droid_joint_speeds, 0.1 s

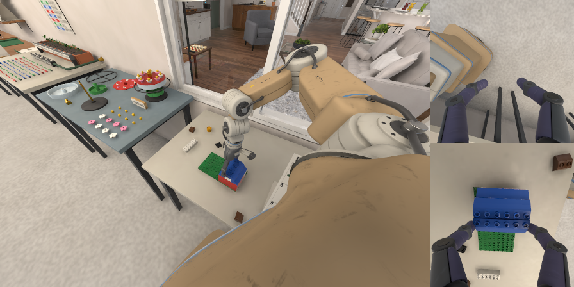R joints 96 54 -118 124 -68 -11 53, 292 -337 107, 0 -1 -100, -24 97 -1, 88, tips 0 -54 146, 0 51 146. L joints 99 59 -115 130 -73 -9 22, 277 342 133, 0 0 -100, 73 68 0, 51, tips 0 34 146, 0 -33 146. Torso joints 496. Base. Head -42 48. Camera 80 -52 644, 49 -45 -75, -67 -74 0

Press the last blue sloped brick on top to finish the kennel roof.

[0.00, 0.00, 0.00, 0.00, 0.00, 0.00, 0.00, 0.41, 0.000, 0.000, 0.000, 0.000, 0.000, 0.000, 0.00, 0.00, 0.00, 0.00, 0.00, 0.00, 0.00, 0.59, 0.000, 0.000, 0.000, 0.000, 0.000, 0.000, 0.000, 0.000, 0.000, 0.00, 0.00, 0.00]
